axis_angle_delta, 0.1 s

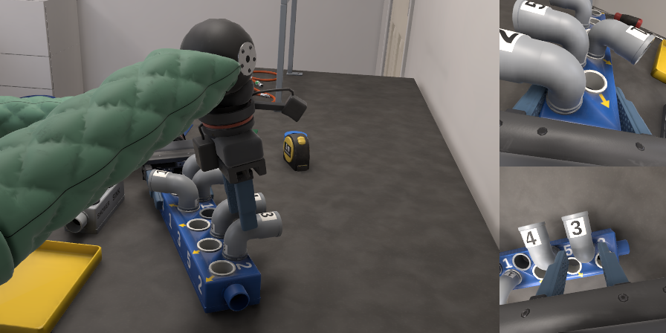R 697 -745 111, 15 -8 -98, -48 -88 0, 40. L 778 -543 33, -45 -82 -35, -88 48 0, 75. Camera 189 -1194 461, 70 60 -39, 66 -75 4

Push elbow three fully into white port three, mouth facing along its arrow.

right position: -0.1 0.0 -2.4; rotation: 0.41 -0.36 -0.84 0.1
left position: 0.0 0.0 -0.8; rotation: 0.84 -0.53 -0.04 0.5; gripper: 6.5
